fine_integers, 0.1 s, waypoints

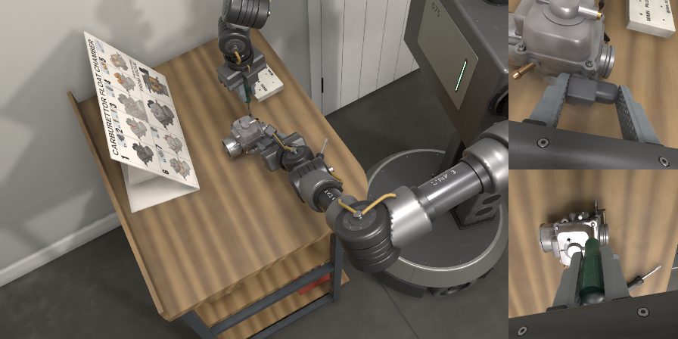R 550 -159 966, 0 0 -100, -92 -39 0, 18. L 523 -86 834, 19 -79 -58, -97 -24 0, 50. Base. Camera 623 654 1989, -3 -50 -86, -96 26 -12
55013,-15918,96568,-26150,17395,9,1788,52310,-8613,83380,18694,-14618,9669,5032,0,0,0

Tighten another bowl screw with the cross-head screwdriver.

54790,-16011,96517,-28751,12598,9,801,52415,-8605,83403,18552,-14668,9708,4093,0,4,0
